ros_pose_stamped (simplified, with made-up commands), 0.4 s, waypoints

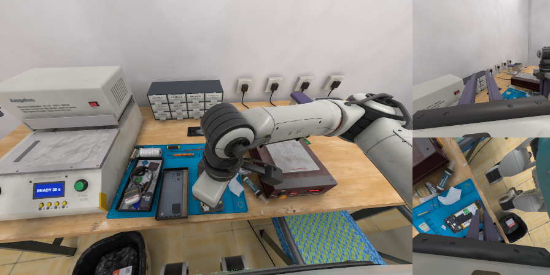R 290 -47 94, 0 0 -100, -80 60 0, 9. L 377 345 354, 73 -68 1, -68 -73 0, 24. Base. Head -5 46. Camera 150 -7 485, 69 -6 -72, -9 -100 0
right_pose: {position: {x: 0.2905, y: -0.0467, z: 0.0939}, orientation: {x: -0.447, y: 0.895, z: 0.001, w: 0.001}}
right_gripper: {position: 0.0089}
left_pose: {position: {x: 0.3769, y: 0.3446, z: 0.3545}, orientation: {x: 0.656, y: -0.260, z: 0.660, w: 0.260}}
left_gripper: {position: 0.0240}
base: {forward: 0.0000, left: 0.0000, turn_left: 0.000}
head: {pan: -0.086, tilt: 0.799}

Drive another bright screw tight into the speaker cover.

right_pose: {position: {x: 0.2903, y: -0.0468, z: 0.0923}, orientation: {x: -0.347, y: 0.938, z: 0.000, w: 0.001}}
right_gripper: {position: 0.0000}
left_pose: {position: {x: 0.3769, y: 0.3446, z: 0.3544}, orientation: {x: 0.655, y: -0.260, z: 0.660, w: 0.260}}
